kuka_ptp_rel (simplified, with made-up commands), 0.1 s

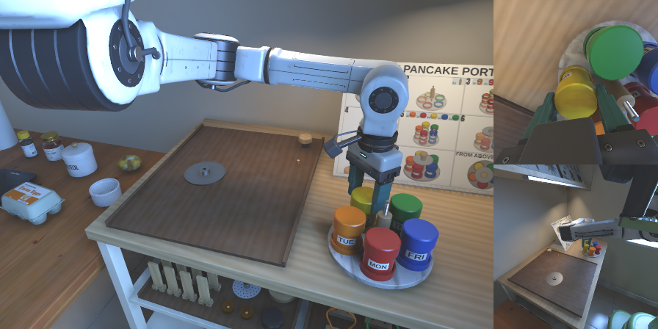R joints -9 74 96 98 -73 -87 -45, 652 -311 85, 0 0 -100, -72 -70 0, 58. Torso joints 505. Base. Camera 51 -287 531, 79 31 -54, 33 -94 -5

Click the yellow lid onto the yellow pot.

PTP_REL {A1 0.01, A2 -0.24, A3 0.17, A4 -0.19, A5 0.25, A6 0.17, A7 0.11}
GRIP(48.1)
